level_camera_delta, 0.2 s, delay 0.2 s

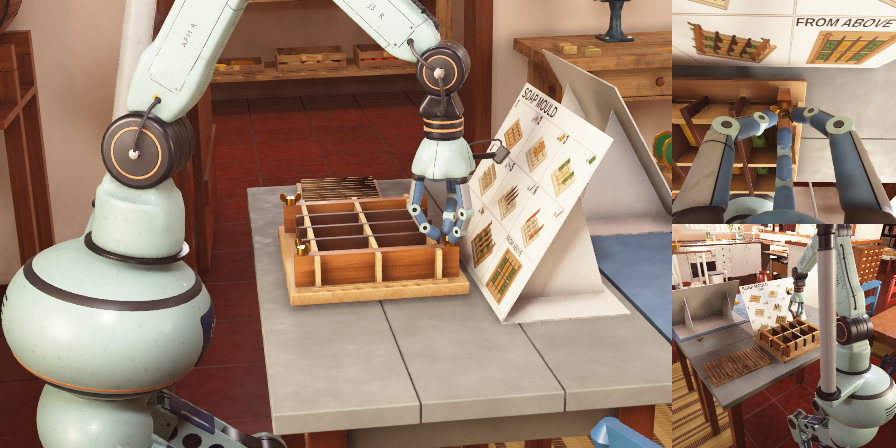R 150 526 1556, 1 100 0, -39 1 -92, 17, tips 0 -17 146, 17 8 147, -11 7 144. Base. Camera 622, -1 31 95, 100 3 0

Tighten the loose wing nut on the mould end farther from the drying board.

R500500504500559500502t500498500i497500499m497501501
